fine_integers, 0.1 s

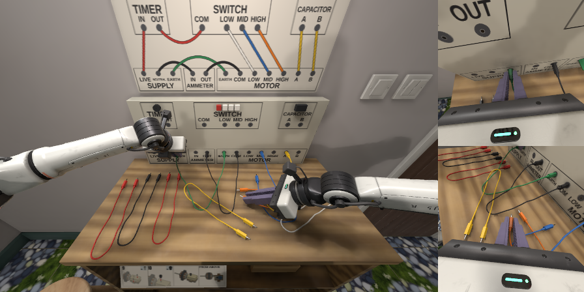R 471 -97 886, 38 62 -68, 85 -53 0, 12. L 643 186 941, 64 2 -77, 2 -100 0, 12. Base. Head 1 35. Camera 158 1 1323, 82 1 -57, 2 -100 0
47150,-9661,88573,-22456,-12495,-9746,1211,64293,18625,94050,-29444,-327,-10607,1208,0,0,0,158,6099

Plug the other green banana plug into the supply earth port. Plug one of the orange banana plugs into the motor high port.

46995,-11014,92569,-23223,-11544,-10199,0,64491,18655,94049,-29414,-349,-10711,0,5,-3,-3,155,6099
